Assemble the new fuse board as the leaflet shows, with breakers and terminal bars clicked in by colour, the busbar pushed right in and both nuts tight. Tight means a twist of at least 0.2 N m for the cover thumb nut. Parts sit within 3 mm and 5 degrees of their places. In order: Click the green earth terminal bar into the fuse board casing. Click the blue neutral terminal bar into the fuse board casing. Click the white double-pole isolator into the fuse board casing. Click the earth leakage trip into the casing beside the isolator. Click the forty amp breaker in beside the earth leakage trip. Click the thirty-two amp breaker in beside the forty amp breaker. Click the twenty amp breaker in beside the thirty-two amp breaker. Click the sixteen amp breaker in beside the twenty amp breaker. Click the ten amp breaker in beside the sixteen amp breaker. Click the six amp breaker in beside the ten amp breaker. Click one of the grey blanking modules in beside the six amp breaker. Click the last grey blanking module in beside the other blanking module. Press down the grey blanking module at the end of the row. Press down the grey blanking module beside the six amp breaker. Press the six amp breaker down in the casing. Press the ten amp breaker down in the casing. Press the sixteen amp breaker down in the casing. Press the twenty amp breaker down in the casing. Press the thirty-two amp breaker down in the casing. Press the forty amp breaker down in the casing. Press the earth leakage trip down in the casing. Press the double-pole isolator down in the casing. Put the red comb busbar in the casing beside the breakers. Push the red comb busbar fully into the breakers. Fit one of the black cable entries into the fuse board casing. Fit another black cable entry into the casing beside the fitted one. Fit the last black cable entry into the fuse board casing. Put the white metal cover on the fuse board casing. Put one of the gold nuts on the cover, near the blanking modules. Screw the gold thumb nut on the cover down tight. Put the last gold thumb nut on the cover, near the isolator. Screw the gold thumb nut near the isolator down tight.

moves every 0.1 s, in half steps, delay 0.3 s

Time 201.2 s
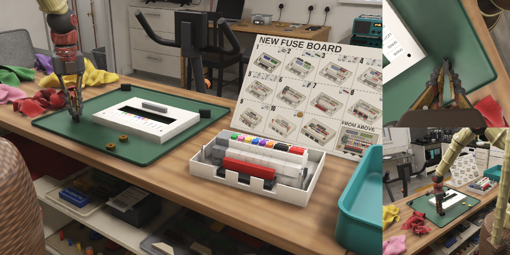C525 R408605526500600501410501457011e389458461

R603460414501486504500
R610476410502486502500
R610488410500486502500
R610488410500484500500
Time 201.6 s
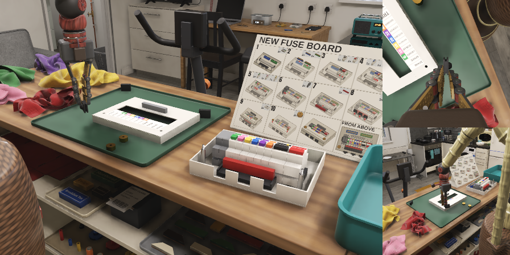C525 R422595515498600502413499451011e393451447

R610488410500484500500
R611488408500484500500
R613488408500484500500
R613488408500484500500
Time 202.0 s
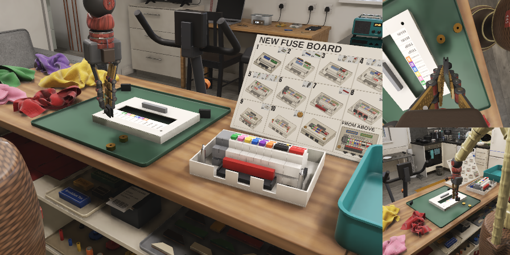C525 R448593495496600503419499441011e400449438

R612488410500486498500
R610488410500486498500
R610488410500484500500
R613488408500484500500
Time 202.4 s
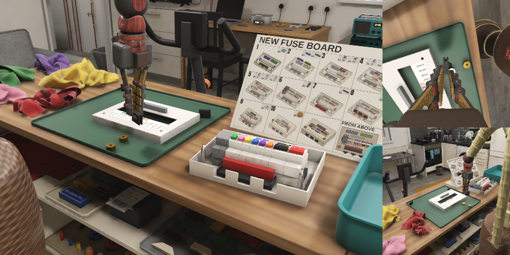C525 R468591479494600504425499433011e409450432

R614488409500484500500
R613488408500486500500
R610488410500486500500
R612488410500484500500
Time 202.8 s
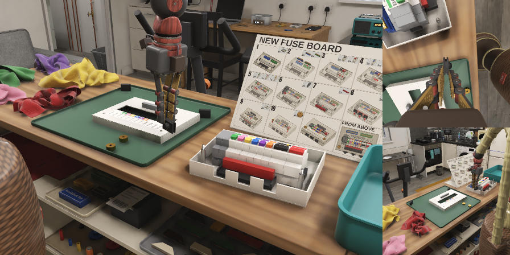C525 R491589461493600505433499426011e421453427

R612488410502484498500
R612490410502484498500
R610492412502486500500
R607500415500486500500
